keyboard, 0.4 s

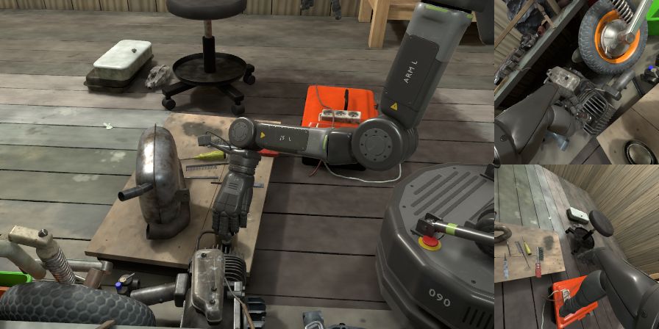R 198 363 1232, 0 100 0, -65 0 76, 96, tips 15 -12 123, 21 106 124, 4 106 125, -13 107 122, -28 104 102. L -44 716 758, 0 100 1, 35 -1 94, 14, tips 15 -32 124, 24 -61 125, 6 -61 126, -10 -40 66, -22 -39 59. Camera 965, 0 58 82, 100 0 0

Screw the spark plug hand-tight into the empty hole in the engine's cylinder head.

L> w1 q22 x1
